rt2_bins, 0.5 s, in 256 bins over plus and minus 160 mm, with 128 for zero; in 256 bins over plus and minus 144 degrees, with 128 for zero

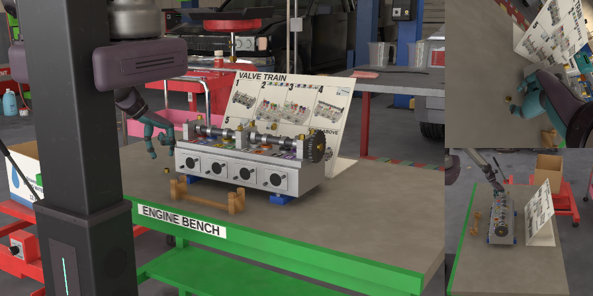R 389 235 59, -9 -17 -98, 89 -46 0, 23, tips 15 21 124, 15 73 126, 7 44 74, -10 40 66, -21 39 59. Base. Camera -735 -826 499, 77 57 -27, 59 -81 -3

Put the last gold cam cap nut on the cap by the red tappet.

0 128 119 116 134 124 90 195 128 128 128 128 128 128 128 128 128 128 128 128 128 128 128 128 128 128
